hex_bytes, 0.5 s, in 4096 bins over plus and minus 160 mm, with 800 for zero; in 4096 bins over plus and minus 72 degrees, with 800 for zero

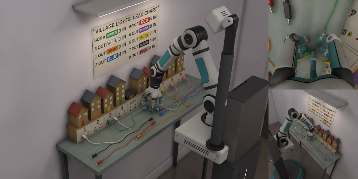R 118 1350 2098, -13 99 -5, -5 4 100, 40, tips 0 -28 147, 27 -9 147, 17 22 146, -16 23 146, -28 -9 147. Base. Camera 2229, 1 50 86, 100 -1 0

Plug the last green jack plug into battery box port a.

75F81C7EE800800800C5880082D8007D58108047E27E47FE8197DD80482D811801800800800
